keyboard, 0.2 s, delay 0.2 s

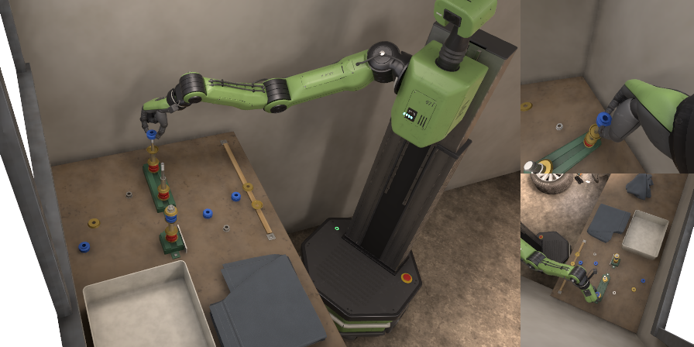R -203 1112 1174, -11 98 -18, -86 0 51, 14, tips 14 26 124, 15 67 125, 7 45 63, -11 43 55. Base. Camera 2109, 8 73 68, 99 -11 0

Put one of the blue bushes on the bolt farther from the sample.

> f24 x14
